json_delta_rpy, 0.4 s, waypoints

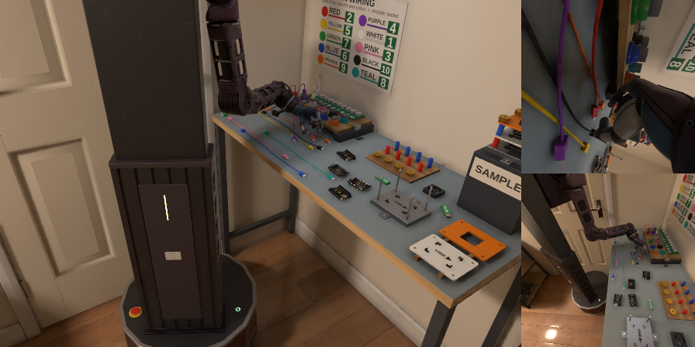R 196 -468 828, -72 -26 -64, 34 -94 0, 12, tips 14 22 91, 14 57 91, 5 37 62, -8 33 55, -18 33 50. Base. Camera -1053 -221 1446, 85 -4 -53, -4 -100 1

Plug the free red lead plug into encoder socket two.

{"arm": {"position": {"x": -3.2, "y": -1.0, "z": -10.6}, "rotation": {"roll": 0.3, "pitch": -1.5, "yaw": -6.8}, "thumb": {"thumb_x": 0.4, "thumb_y": -0.4, "thumb_z": -0.5}, "index": {"index_x": 0.0, "index_y": -0.2, "index_z": 0.0}, "middle": {"middle_x": 0.0, "middle_y": 0.1, "middle_z": -0.6}, "ring": {"ring_x": 0.0, "ring_y": 0.1, "ring_z": -0.7}, "little": {"little_x": 0.2, "little_y": 0.0, "little_z": 0.1}}}
